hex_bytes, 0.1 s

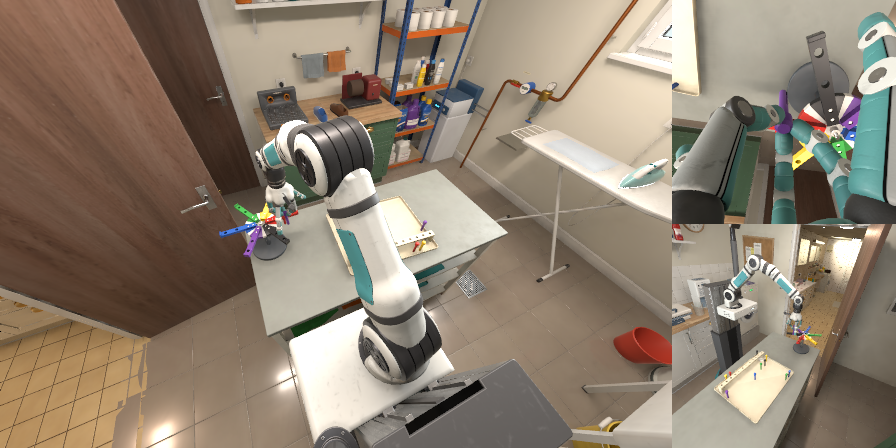R -199 657 589, 0 100 1, -93 0 36, 11, tips 0 -13 145, 93 -30 144, 8 11 145, -9 12 145, -100 -33 140. Base. Camera 933, 0 78 63, 100 0 0

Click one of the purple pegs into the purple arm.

9478B97F17F47FA844E778008008007E480D808800800800800800800800800800800800800
